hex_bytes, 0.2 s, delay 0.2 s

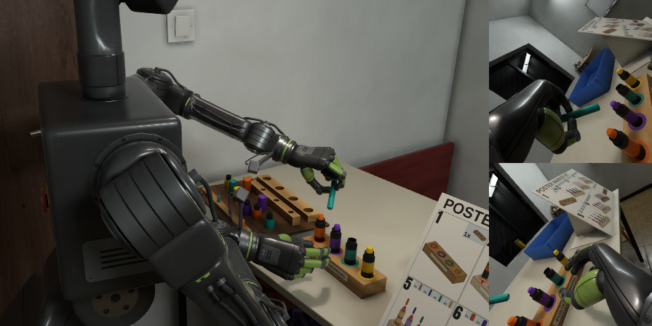R 161 560 961, 76 28 59, 61 1 -79, 32, tips 15 23 124, 23 70 126, 6 71 126, -10 40 66, -21 39 60. L 224 490 1106, 61 79 -8, -66 56 50, 4, tips 17 -31 106, 19 -55 108, 6 -45 64, -10 -43 58, -21 -42 52. Base. Camera 1405, 1 36 93, 100 -2 0

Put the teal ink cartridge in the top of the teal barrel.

800800800800800800A9D80080080080080080080080080080080080080080080085175C7E78BA7A699AFD5800800800800800800800800800800800800800800800800800800
